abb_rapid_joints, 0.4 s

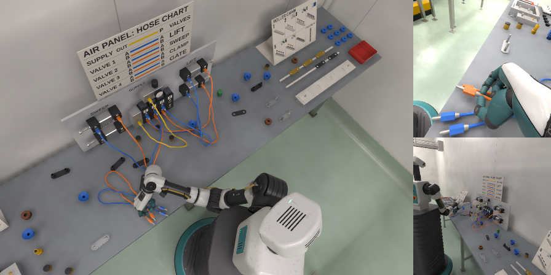R joints 20 -1 85 41 -94 -37, 451 -81 886, -32 25 -91, 60 80 0, 0, tips 18 36 106, 19 51 108, 7 44 63, -10 41 57, -22 41 51. Torso joints 463. Base. Camera 276 141 2301, -1 -44 -90, -97 -22 11
MoveAbsJ [19.5,-1.2,85.0,41.5,-94.4,-37.3], vmax, fine, tool0;
g_MoveTo 0.0;
Set_thumb [18.4,35.9,105.8];
Set_index [19.2,51.5,107.9];
Set_middle [6.7,44.5,63.2];
Set_ring [-9.9,41.2,56.9];
Set_little [-21.7,41.3,51.4];
Set_torso [462.6];
Set_base [0.0,0.0,0.0];

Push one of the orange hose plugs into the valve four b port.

MoveAbsJ [19.7,-1.2,87.0,41.7,-96.2,-35.8], vmax, fine, tool0;
g_MoveTo 0.4;
Set_thumb [19.5,48.2,99.2];
Set_index [22.1,38.4,99.0];
Set_middle [6.7,44.6,63.2];
Set_ring [-10.3,43.7,55.5];
Set_little [-21.6,41.8,50.7];
Set_base [-0.1,-0.1,0.0];
